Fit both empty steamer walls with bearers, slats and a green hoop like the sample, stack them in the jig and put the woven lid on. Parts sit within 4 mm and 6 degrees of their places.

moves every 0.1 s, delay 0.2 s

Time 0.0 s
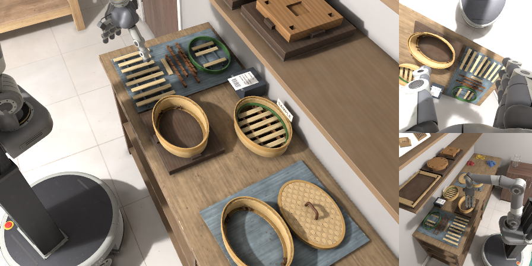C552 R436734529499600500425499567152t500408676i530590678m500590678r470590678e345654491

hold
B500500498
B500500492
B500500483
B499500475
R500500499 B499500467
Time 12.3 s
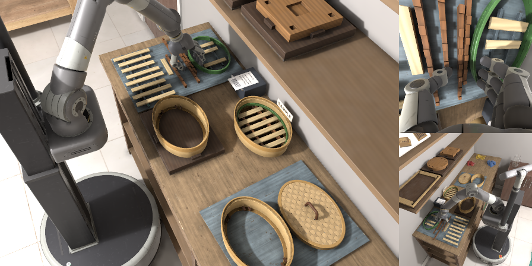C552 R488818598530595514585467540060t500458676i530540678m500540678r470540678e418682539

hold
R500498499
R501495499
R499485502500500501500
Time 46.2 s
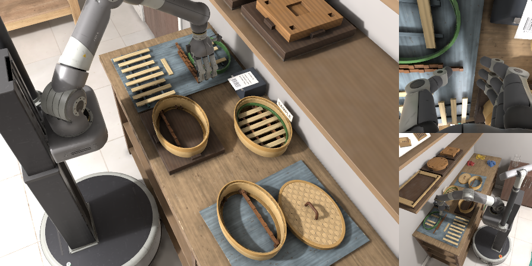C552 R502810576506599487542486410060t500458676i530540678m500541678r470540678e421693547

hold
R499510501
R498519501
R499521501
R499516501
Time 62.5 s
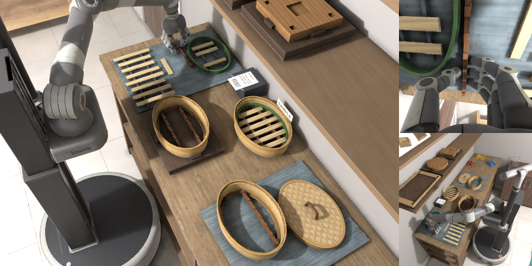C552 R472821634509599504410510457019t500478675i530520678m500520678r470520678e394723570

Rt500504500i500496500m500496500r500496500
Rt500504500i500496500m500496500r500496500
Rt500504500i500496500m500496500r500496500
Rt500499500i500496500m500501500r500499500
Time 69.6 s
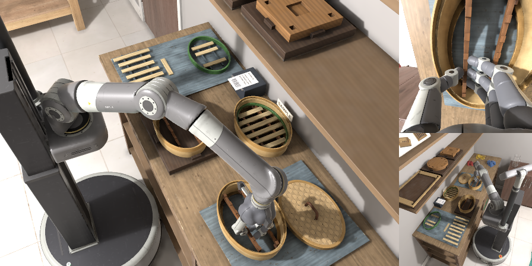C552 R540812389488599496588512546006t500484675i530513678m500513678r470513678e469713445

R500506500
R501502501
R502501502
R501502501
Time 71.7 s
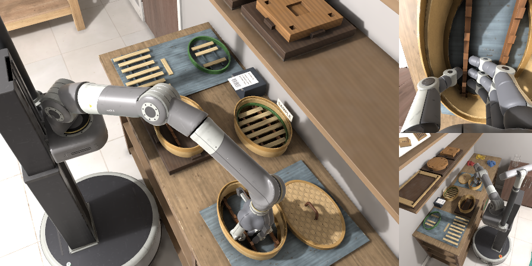C552 R540820389488599496588512546013t500481676i530516678m500517678r470517678e471717444

R500495500i500501500m500501500r500501500
R500486500
R500475500
R499467500t500499500
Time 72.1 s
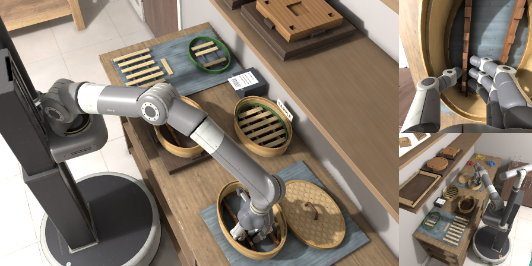C552 R540818389488599496588512546015t500480676i530518678m500518678r470518678e471717444

R499466500
R500471500
R500480500
hold
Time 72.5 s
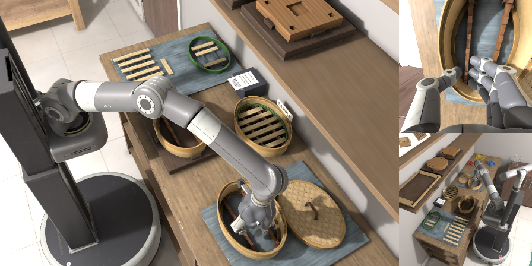C552 R539804389489599496588512546016t500479676i530518678m500518678r470518678e468711445

hold
R500500500
hold
Rt500497501i500506502m500504501r500506502
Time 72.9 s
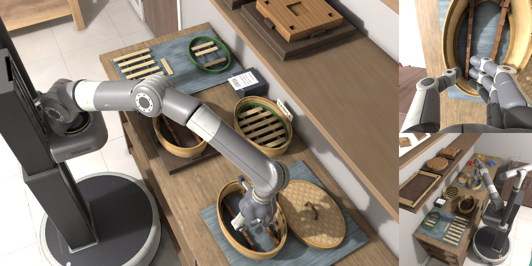C552 R539801389488599496588512546016t500479676i530518678m500518678r470518678e468709445

Rt500479506i500522505m500521505r500522505
Rt500459507i500571499m500542505r500571499
Rt500442501i500582488m500559500r500582488
Rt500446495i500567481m500547496r500567480
Rt500464493i500535483m500531494r500535483
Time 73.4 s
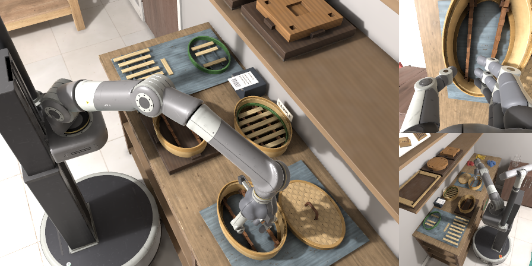C552 R539801389488599496588512546055t500461682i530547684m500539683r470548684e468709445

Ri500516490r500518489
Ri500514489r500511492
Rt500497498i500510492r500509493
R499497507500502500500t500507499m500492500
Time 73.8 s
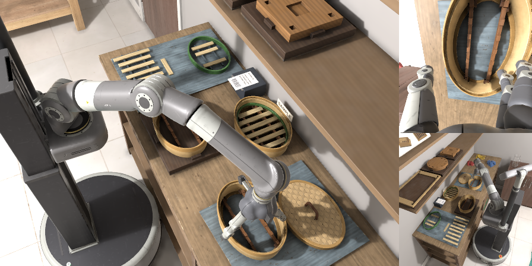C552 R539801389488599496588512546152t500410678i530615665m500589679r470616664e468709445

R498493519500504500500t500511499m500488499
R497490535500507499500t500510499m500490499
R496490551501510498500t500508499m500491499
R494491561501513498500t500507500m500489500e490467539
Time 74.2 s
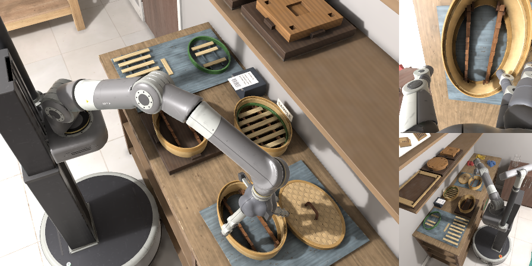C552 R539800393488599497589512543143t500415677i530624657m500582679r470625657e467706447

R494493564500514499500t500507500m500488500e489471541
R494494565500513499500t500507500m500488500e487474539
R494495564501513498500t500507499m500488500e486477537
R493495565501514498500t500507499m500488500
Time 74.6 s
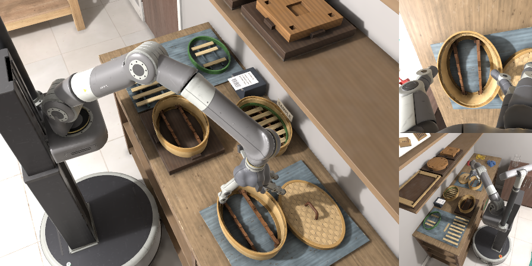C552 R537796418491600499596509526121t500424677i530625657m500568678r470625657e462692464

R494496565501514498500t500508500m500488500
R494497565500513499500t500509500m500488498
R494497564500513499500t500509500m500488493
R494497565500513498500t500510500m500488487
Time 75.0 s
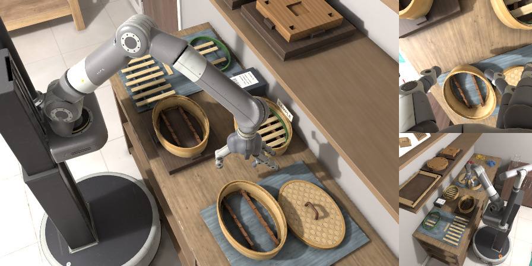C552 R534794446495600501600505505098t500433676i530625657m500554678r470625657e455682480

R494498565500513498500t500510500m500488485
R494499565500514498500t500510500m500489490
R494500565500514498500t500509498m500490495
R494499565500513498500t500511490m500491498
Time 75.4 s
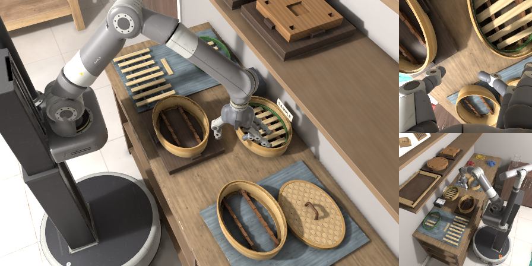C552 R531793475498600501599502484070t500443676i530625657m500536665r470625657e447677494

R493500565500513498500t500512486
R494501565500514498500t500512485m500495500e487504534
R494502566499514499500t500511490m500497500
R494502566499513499500t500508495
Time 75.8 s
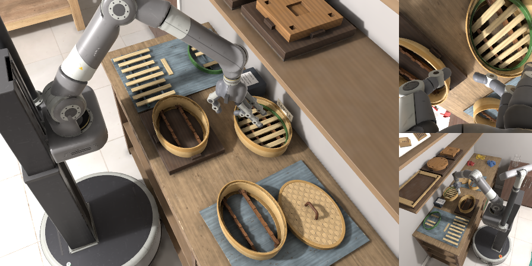C552 R528793504501600501593499463044t500458668i530625657m500525660r470625657e440676507

R494502565499513498500t500506499
R494503564499513498500t500505500
R494504565499514498500t500506501
R495506565499514498500t500504500i500499501m500497499r500499500
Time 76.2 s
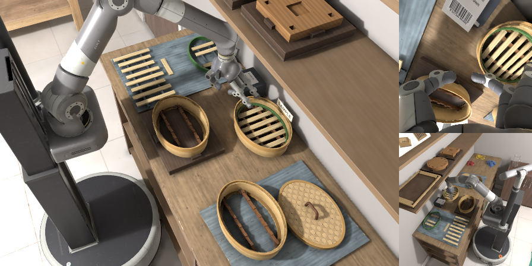C552 R525793533503600498583496444030t500469657i530625657m500522660r470625657e435680522

R495507565499513498500t500503500i500500499m500499500r500499500
R494508564499513499500t500501499i500499500m500497499r500499500
R494509564499513499500t500502500i500501499m500501500r500502499
R495512564499513498500t500501500
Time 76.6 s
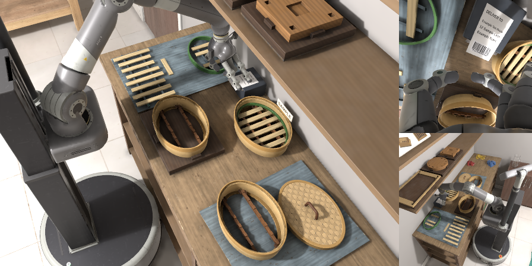C552 R523795558505600495571493430024t500474658i530624657m500521660r470623658e432689537

R495516562499513498500
R496520555499512499500
R497523546499509499500
R498523532500506499500
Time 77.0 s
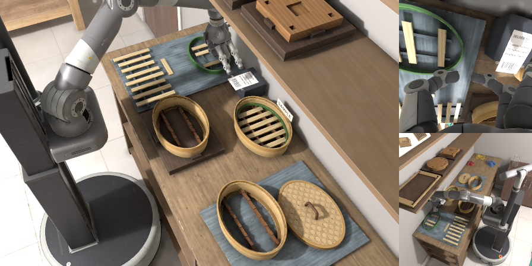C552 R519801590506599491552489416023t500475658i530625656m500522660r470625656e432706550

R499521517501503500500
R501514506
R501506501
R501501500501500500500
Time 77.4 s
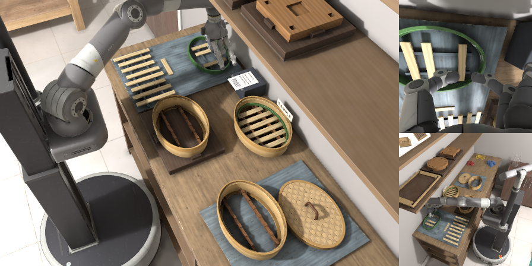C552 R518811605505599488543487411023t500475658i530625657m500522660r470625657e436723555

hold
hold
R500499499
hold
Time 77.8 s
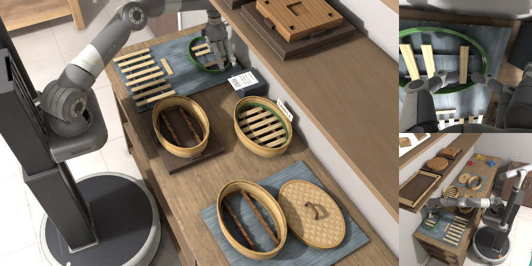C552 R518813606505599489543488411023t500475658i530625657m500522660r470625657e437724555

hold
hold
R498504498
R496508497
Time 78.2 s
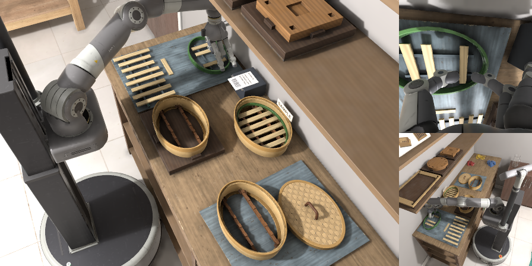C552 R518812605505599489543488411023t500475658i530625657m500522660r470625657e437724555

R497513498
R499517499
R500518500
R500514500
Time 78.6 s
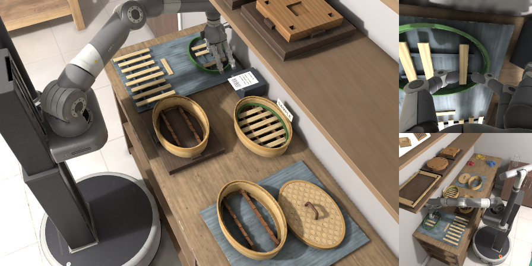C552 R517816604505599489543488411023t500475658i530625657m500522660r470625657e436724556

R500510500
R500508500
R500505500
R500502500
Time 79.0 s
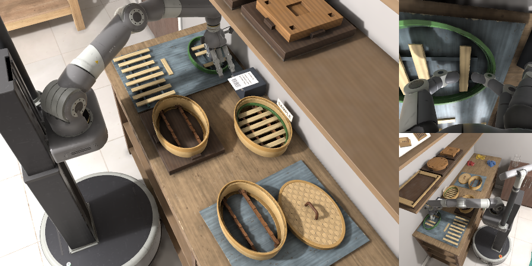C552 R517822604505599489543488411023t500475658i530625657m500522660r470625657e436727557

hold
R500500500
Rt500505500m500495500
hold
Rt500505500
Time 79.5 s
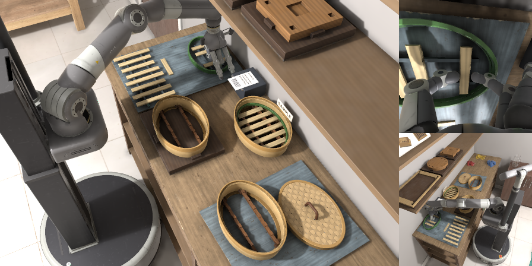C552 R517824604505599489543488411023t500475658i530625657m500522660r470625657e436728557

Rt500504500m500495500
Rt500499499i500499501m500498499r500499501
Rt500500499i500493506m500497498r500496504
Rt500502499m500495498r500494505
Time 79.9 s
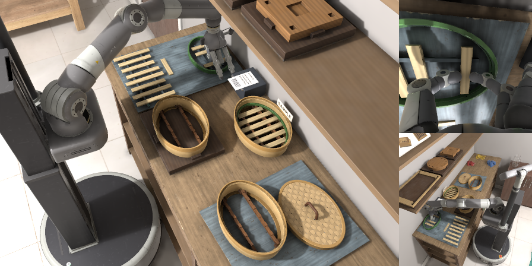C552 R517824605505599489543488411015t500480658i530625657m500518660r470625657e436727557

Ri500492506m500496499r500493506
Ri500492506r500494505
Rt500502499i500492506r500494504
Ri500493505r500497502
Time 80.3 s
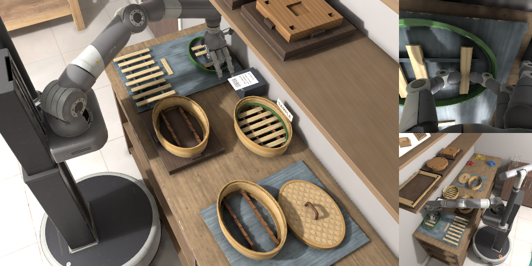C552 R517824604505599489543488411015t500479658i530617663m500517660r470619662e436727557

Rr500498502
Rm500496498r500495503
Rr500496502
hold
